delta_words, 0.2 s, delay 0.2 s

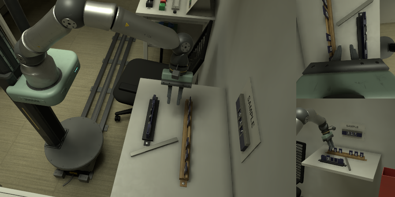R 102 684 515, -7 91 -40, -99 0 16, 26. Base. Camera 785, 0 79 61, 100 0 0

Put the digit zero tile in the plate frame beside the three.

R right 64 down 16 near 9 tipaway 1 B500500500
